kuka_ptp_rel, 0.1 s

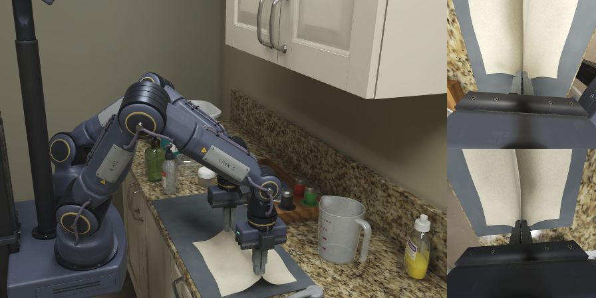R joints 26 24 5 96 -25 55 -96, 438 -401 53, 0 0 -100, 100 -5 0, 2. L joints -38 65 15 65 -29 69 -31, 443 -187 52, 0 -1 -100, -100 4 0, 2. Torso joints 544. Base. Camera 3 -1282 717, 34 88 -35, 94 -35 2

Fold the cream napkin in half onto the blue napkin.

R: PTP_REL {A1 -0.66, A2 -1.72, A3 0.47, A4 -1.51, A5 0.64, A6 3.36, A7 -0.36}
R: GRIP(0.0)
L: PTP_REL {A1 -0.46, A2 -1.33, A3 0.37, A4 -1.53, A5 0.55, A6 2.79, A7 -0.54}
L: GRIP(4.6)
